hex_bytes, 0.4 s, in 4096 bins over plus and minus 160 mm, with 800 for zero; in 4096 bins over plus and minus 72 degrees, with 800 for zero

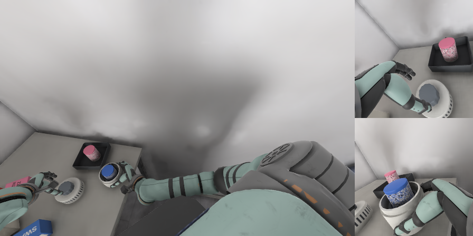R -264 633 218, -90 42 -7, -8 0 100, 81, tips 12 -8 104, 17 86 105, 4 85 107. L -438 557 154, 12 98 13, 73 0 -68, 66, tips 13 0 104, 18 -78 105, 3 -78 105. Base. Camera 1460, 2 75 67, 100 -3 0

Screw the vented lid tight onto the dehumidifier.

8008008008008008002B68008008008008008008008008007FA8098967FC77F8002E6800800800800800800800800800800800800
